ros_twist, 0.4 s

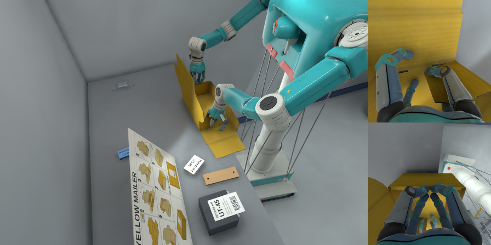R 453 -167 109, 2 2 -100, -82 57 0, 8, tips 0 -10 123, 12 0 123, 0 11 124, -11 0 124. L 433 86 21, 25 2 -97, 60 78 17, 31, tips 0 0 120, 48 0 120, 0 -44 121, -13 0 125. Base. Camera 649 799 891, -7 -66 -75, -98 17 -6

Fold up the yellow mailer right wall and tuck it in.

right_twist: {linear: {x: 0.001, y: 0.000, z: -0.010}, angular: {x: 0.00, y: 0.00, z: 0.00}}
right_gripper: {position: 0.000}
right_thumb: {thumb_x: 0.000, thumb_y: 0.011, thumb_z: 0.000}
right_index: {index_x: -0.013, index_y: 0.000, index_z: 0.001}
right_middle: {middle_x: 0.000, middle_y: -0.012, middle_z: 0.000}
right_ring: {ring_x: 0.013, ring_y: 0.000, ring_z: 0.000}
left_twist: {linear: {x: 0.000, y: 0.000, z: 0.000}, angular: {x: 0.00, y: 0.00, z: 0.00}}
left_gripper: {position: 0.016}
left_thumb: {thumb_x: 0.000, thumb_y: 0.000, thumb_z: 0.000}
left_index: {index_x: 0.000, index_y: 0.000, index_z: 0.000}
left_middle: {middle_x: 0.000, middle_y: 0.000, middle_z: 0.000}
left_ring: {ring_x: 0.000, ring_y: 0.000, ring_z: 0.000}
cmd_vel: {linear: {x: 0.000, y: 0.000}, angular: {z: 0.000}}
